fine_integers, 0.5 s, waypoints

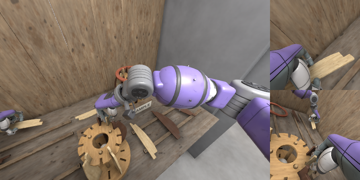R 388 90 213, 2 6 -100, 31 95 7, 1, tips 15 38 125, 24 54 125, 6 55 125, -10 43 56. L 456 570 82, 1 -3 -100, -97 -25 -1, 24, tips 17 -20 107, 17 -74 108, 6 -45 63, -10 -43 56. Base. Camera 148 -4 557, 77 -4 -64, -5 -100 0
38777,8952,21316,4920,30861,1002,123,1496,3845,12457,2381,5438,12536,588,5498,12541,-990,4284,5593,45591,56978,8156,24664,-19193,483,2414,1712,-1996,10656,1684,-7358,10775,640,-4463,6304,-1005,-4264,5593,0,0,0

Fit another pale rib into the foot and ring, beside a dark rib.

38776,8953,21111,4927,30805,1000,719,1500,3491,12489,2354,5760,12553,603,5839,12562,-989,4287,5586,42181,46059,14836,17761,-25856,1979,893,1747,-2631,10465,1776,-6706,10556,640,-4465,6295,-1003,-4267,5585,4,-3,-1
